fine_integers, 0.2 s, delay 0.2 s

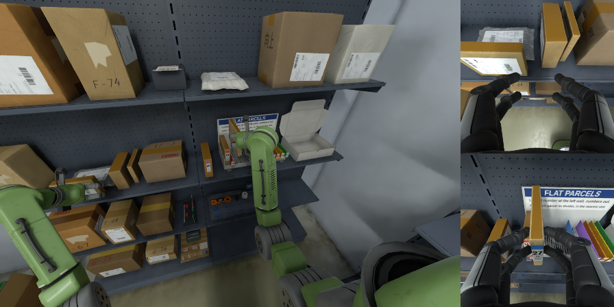R 695 -202 1278, 88 1 -47, 3 -100 3, 17, tips 18 -16 146, 18 17 146, -18 17 146, -18 -16 147. L 631 423 1159, 71 -2 -70, -2 -100 0, 55, tips 18 35 147, 18 -35 147, -18 -35 147, -18 35 147. Base. Head -14 37. Camera 119 -20 1648, 77 -19 -60, -24 -97 0
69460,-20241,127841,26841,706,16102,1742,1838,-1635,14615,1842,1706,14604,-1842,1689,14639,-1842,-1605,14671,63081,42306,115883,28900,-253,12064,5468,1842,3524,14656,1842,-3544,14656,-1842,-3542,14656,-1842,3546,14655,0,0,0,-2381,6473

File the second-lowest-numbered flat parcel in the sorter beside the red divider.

71944,-22348,121367,27277,673,15541,256,1840,-1030,14383,1842,767,14276,-1842,508,14222,-1842,-458,14245,63042,42293,115911,28894,-247,12044,5506,1842,3544,14659,1842,-3574,14660,-1842,-3573,14660,-1842,3575,14659,0,1,-3,-2377,6472
